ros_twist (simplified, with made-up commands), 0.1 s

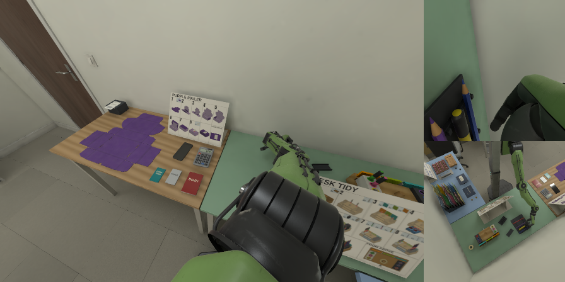R 118 -818 65, -75 -28 -60, 36 -93 -1, 13, tips 15 27 125, 15 67 126, 6 43 74, -10 40 66. Base. Head -49 46. Camera 103 -61 733, 46 -52 -72, -75 -66 0

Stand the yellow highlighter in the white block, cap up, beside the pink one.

twist: {linear: {x: -0.001, y: -0.001, z: -0.016}, angular: {x: 0.00, y: 0.00, z: 0.00}}
gripper: {position: 0.012}
thumb: {thumb_x: 0.000, thumb_y: 0.000, thumb_z: 0.000}
index: {index_x: 0.000, index_y: 0.000, index_z: 0.000}
middle: {middle_x: 0.000, middle_y: 0.000, middle_z: 0.000}
ring: {ring_x: 0.000, ring_y: 0.000, ring_z: 0.000}
cmd_vel: {linear: {x: 0.000, y: 0.000}, angular: {z: 0.00}}
head: {pan: 0.00, tilt: 0.00}
